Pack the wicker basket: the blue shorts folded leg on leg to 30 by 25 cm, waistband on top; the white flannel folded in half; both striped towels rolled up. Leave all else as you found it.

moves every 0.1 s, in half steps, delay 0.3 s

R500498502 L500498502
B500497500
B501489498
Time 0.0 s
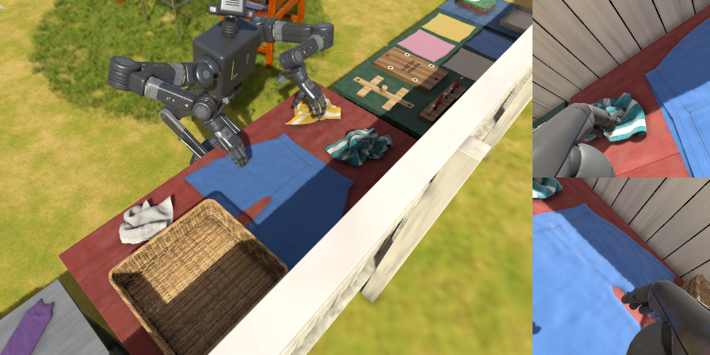C552 R473761474500600500583500445096t515488623i521606624m504606625r487607622l472604602e379693508 L548750527500600500417500555096t515512623i521394624m504394625r487393622l472396602e567714609

R498498502 L498498502 B503478497
B505466495
B506457494
B506449493
B507443492
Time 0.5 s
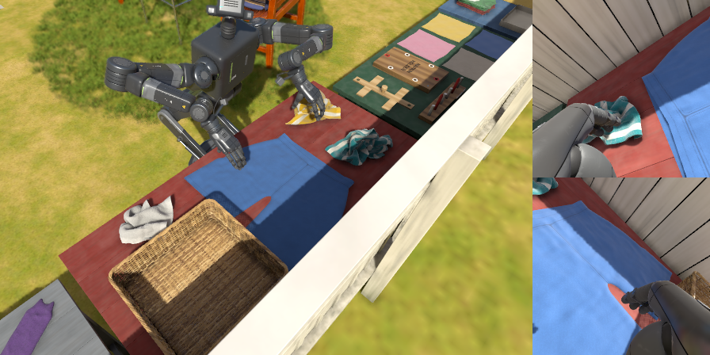C552 R470760470500600500583500444096t515488623i521606624m504606625r487607622l472604602e377693504 L545750523500600500417500556096t515512623i521394624m504394625r487393622l472396602e565714605

B507441492
B507440491
B507443492
B507446492
B506452493
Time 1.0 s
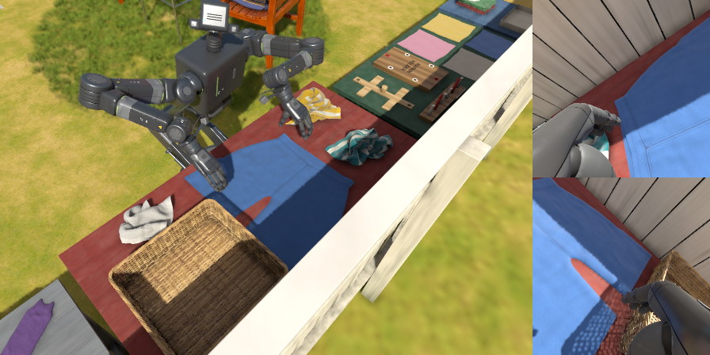C552 R453761443500600500581500442096t515488623i521606624m504606625r487607622l472604602e362693483 L529750494500600500419500558096t515512623i521394624m504394625r487393622l472396602e553714579

B505461494
B503471496
B502481497
hold
hold
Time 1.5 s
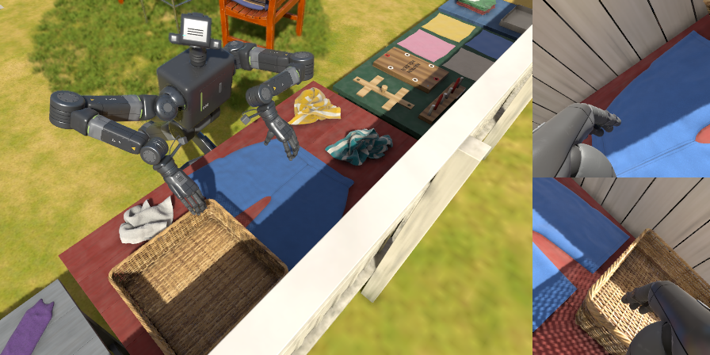C552 R438761421500600501580500440096t515488623i521606624m504606625r487607622l472604602e347693462 L515750470500600500420500560096t515512623i521394624m504394625r487393622l472396602e540714553

hold
hold
hold
hold
hold
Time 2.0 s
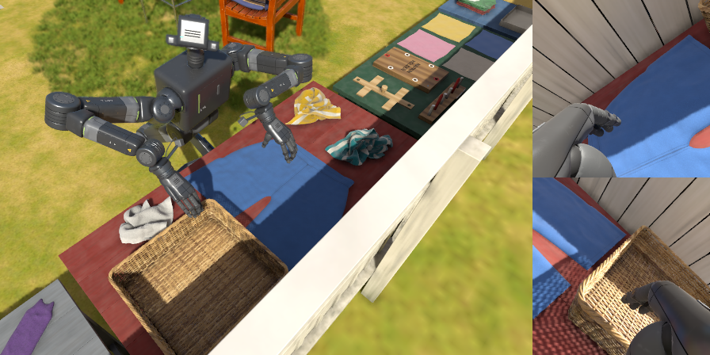C552 R436761420500600500580500440096t515488623i521606624m504606625r487607622l472604602e344693458 L514750468500600500420500560096t515512623i521394624m504394625r487393622l472396602e538714549

hold
L501498504
Re493514495
Re486536490
Re481554485
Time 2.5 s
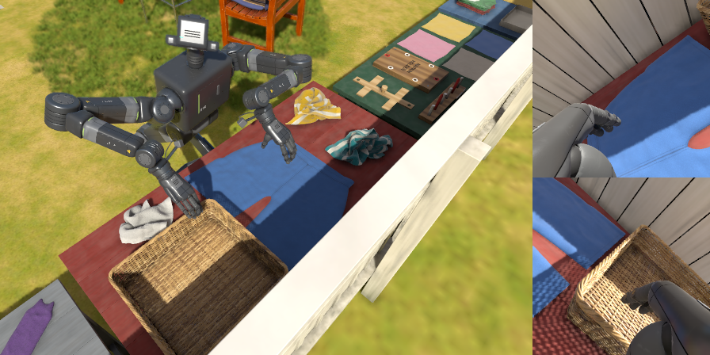C552 R436761419500600500580500440096t515488623i521606624m504606625r487607622l472604602e344693458 L514750467500600500420500560096t515512623i521394624m504394625r487393622l472396602e538714548

Re483560483
Re485558484
Re487552486
Re493552485
R509494505t500505501i500495501m500494500r500495500l500496502e501544480 L507496503t500495501i500505501m500506500r500506500l500504502
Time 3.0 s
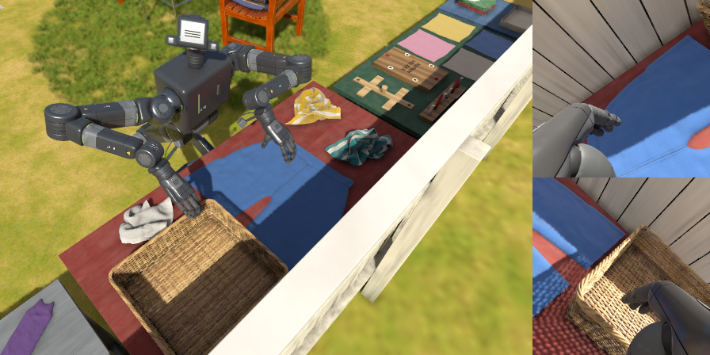C552 R436761419500600500580500440096t515488623i521606624m504606625r487607622l472604602e341704455 L513750467500600500420500560096t515512623i521394624m504394625r487393622l472396602e538714548

R522490509t500511501i500489501m500489500r500489500l500492504e515538469 L517498505t500489501i500511501m500511500r500511500l500508504
R545484515500502500500t500511501i500488501m500488500r500488500 L536498506500502500500t500489501i500512501m500512500r500512500l500507504
R571478523500504500500i500495500m500499500r500494500l500496502 L554500507500504500500t500488500i500511500m500512500r500512500l500505502
R592474527500504500500t500511501i500496501m500498500r500494500l501495502 L566498507t500491501i500504500m500502500r500506500l501505502
R600474526500504500500t500502500i500499500m500497500r500498500l501495502 L572500506500504500500t500499500i500500499m500501500r500501500l500498499
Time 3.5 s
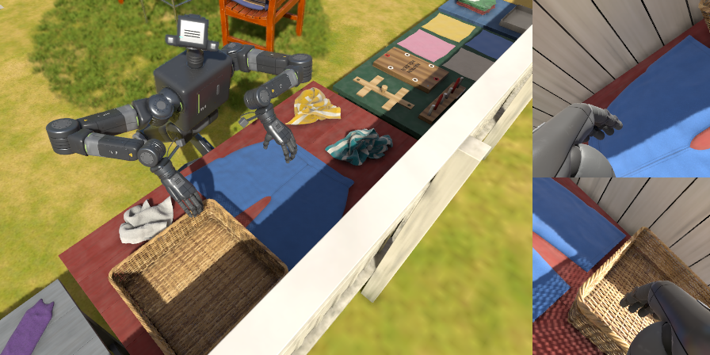C552 R438760419500600500580500439086t515496624i521597626m504598625r488598622l472599605e341713451 L515750468500600500420500560086t515504624i521403626m504402625r488402622l472401605e538714549

R603476519500504500500t500502500i500497500m500495500r500497500e652622403 L572498506t500496500i500501500m500501500r500502500l500501501
R600480514498504500500m500495500r500498500e656592427 L572498504500504500500t500483499i500509500m500506500r500502500l500504502
R596480506498504500500t500505500i500499500m500498500 L568496505498504500500t500500499i500503500m500502500
R589484497498504500500t501519499i500493500m500496499 L566498505498504500500t500504500m500501500
R582490484t500501500i500500499m500499500 L561498504498504498500i500497500
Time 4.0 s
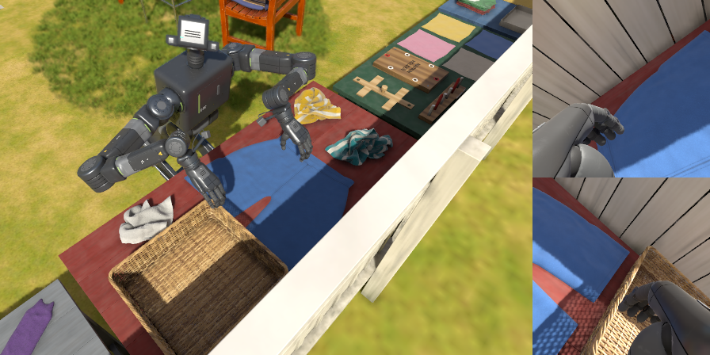C552 R460755424500600501577500437073t515503625i521591626m504592625r488592622l473592608e365735430 L531750469500600500422500563069t515494625i521410625m504409625r488410622l472405607e542717556

R576496471498504500500t500494499i500501499 L559500502500504498500
R574498459t499489500i500503500 L557502499e504502510
R577502451 L556504497500502500500e503504508
R582504446500502500500 L556506497500502500500e503506506
R584508445 L556512497e503512504
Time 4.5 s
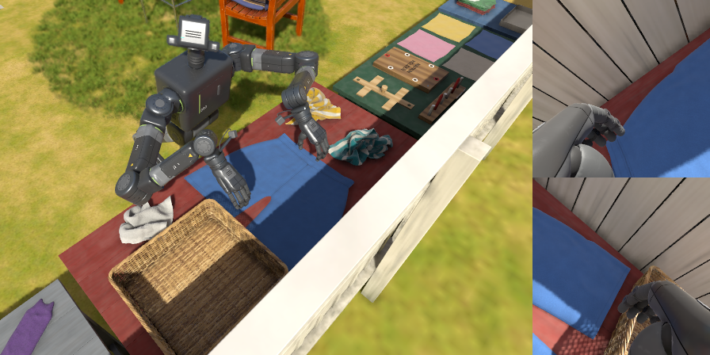C552 R480753421500600500575500434068t515507624i521589625m504590625r488590622l473592608e394744422 L547750469500600500425500566067t515494625i521412625m504411625r488411622l472409609e545719561

R586510443500504498500 L556514497500502500500e500512502
R587512441 L554516497e500512500
R587516441498502498500 L552520497498504500500
R585520441498502498500 L550526496
R582522444 L548526496
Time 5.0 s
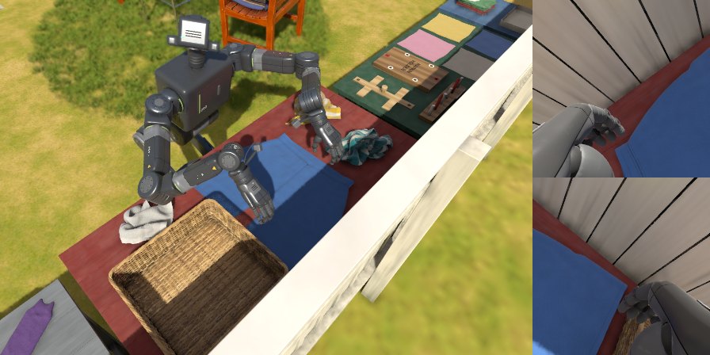C552 R501755407499600501574501433071t515504625i521590626m504590625r488590622l473592608e412745422 L560753468500600500426500567068t515494625i521412625m504411625r488411622l472409609e546720562

R576524447498502498500 L542528495500502498500
R571526450498502498500 L538532496
R565528453498504498500 L534534496500502498500
R556536458 L530540495500502500500
R547544464 L524548496
